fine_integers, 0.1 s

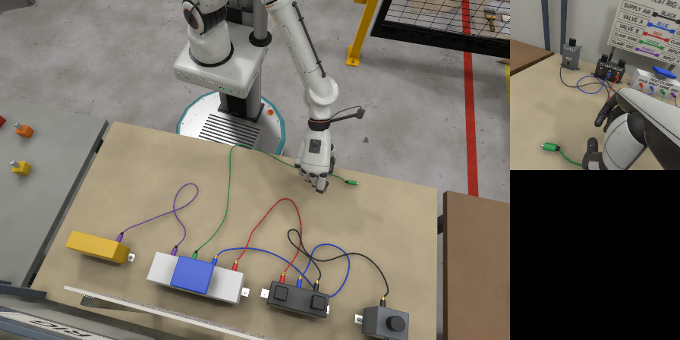R 404 560 880, 0 33 -94, 100 -2 0, 14, tips 25 42 155, 25 92 156, 9 62 105, -14 58 94, -30 56 85. Base. Camera 892 495 1875, -40 -15 -90, -35 94 -1
40416,55972,87955,-20584,-20189,-3487,1403,2463,4153,15460,2462,9158,15644,929,6214,10519,-1402,5750,9364,-3034,5591,8455,0,0,0

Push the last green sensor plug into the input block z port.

37714,58988,86967,-19019,-21477,-3332,1407,2469,4159,15460,2473,9207,15615,927,6224,10541,-1414,5791,9285,-3064,5606,8435,-4,3,2
